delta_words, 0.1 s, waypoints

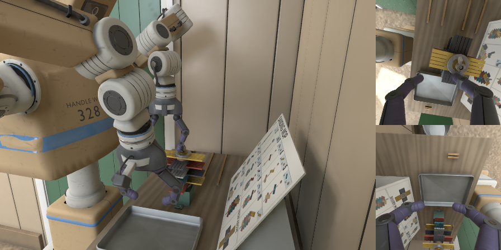R -75 294 436, 7 97 25, -96 0 26, 52, tips 0 -34 133, 0 34 133. L -61 273 674, 0 100 1, 100 0 -2, 58, tips 0 37 147, 0 -38 146. Base. Camera 465, 0 29 96, 100 0 0

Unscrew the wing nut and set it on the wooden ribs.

R right 0 open 1t500500500i500500500 L right 25 away 8 ccw 1 open 1t500502500i500500500 B501500500
